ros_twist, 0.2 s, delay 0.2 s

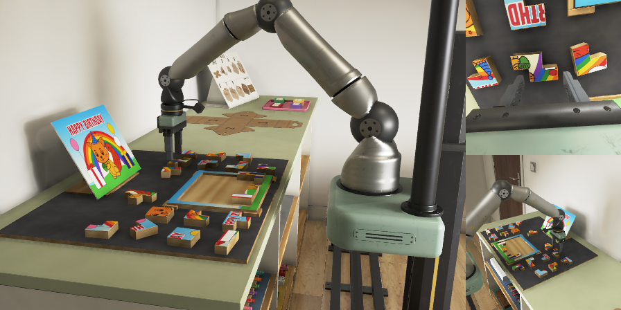R 610 -118 853, -1 0 -100, 4 100 0, 63. Camera 124 1250 1242, 21 -94 -26, -98 -22 0

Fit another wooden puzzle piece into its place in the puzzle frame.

twist: {linear: {x: 0.000, y: -0.001, z: -0.015}, angular: {x: 0.00, y: 0.00, z: 0.00}}
gripper: {position: 0.063}
